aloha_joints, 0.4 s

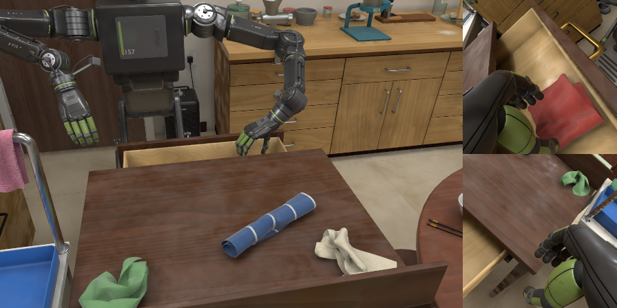R joints 117 60 -124 127 65 -46 66, 433 -170 886, -6 15 -99, 96 27 -1, 44, tips 15 17 124, 21 76 125, 4 76 125, -13 77 121, -27 79 109. L joints 48 71 -65 90 121 -67 -87, 397 323 751, 0 -9 -100, 0 100 -9, 60, tips 15 -9 125, 21 -84 125, 4 -84 125, -13 -85 121, -27 -87 109. Torso joints 333. Base. Camera 1528 7 1496, -82 18 -54, 20 98 1
[0.846, 1.236, -1.143, 1.571, 2.113, -1.166, -1.525, 0.63, 0.015, -0.009, 0.125, 0.021, -0.084, 0.125, 0.004, -0.084, 0.125, -0.013, -0.085, 0.121, -0.027, -0.087, 0.109, 2.035, 1.040, -2.163, 2.223, 1.134, -0.803, 1.157, 0.46, 0.015, 0.017, 0.124, 0.021, 0.076, 0.125, 0.004, 0.076, 0.125, -0.013, 0.077, 0.121, -0.027, 0.079, 0.109, 0.333, 0.000, 0.000, 0.000]

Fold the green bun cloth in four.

[0.910, 1.268, -1.121, 1.661, 2.056, -1.199, -1.388, 0.62, 0.015, -0.009, 0.124, 0.021, -0.084, 0.125, 0.004, -0.083, 0.125, -0.013, -0.085, 0.121, -0.027, -0.087, 0.109, 2.035, 1.040, -2.163, 2.223, 1.134, -0.803, 1.158, 0.46, 0.015, 0.017, 0.124, 0.021, 0.076, 0.125, 0.004, 0.076, 0.125, -0.013, 0.077, 0.121, -0.027, 0.079, 0.109, 0.333, 0.000, 0.000, 0.000]
